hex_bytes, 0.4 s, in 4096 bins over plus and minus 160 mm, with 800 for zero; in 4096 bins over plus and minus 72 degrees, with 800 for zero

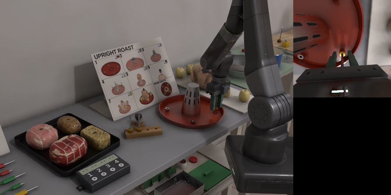R 327 722 1371, 0 100 0, 76 0 65, 36. Camera 763, 1 45 89, 100 -2 0

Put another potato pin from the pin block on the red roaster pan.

7F77ED3C88017FE52CAD2
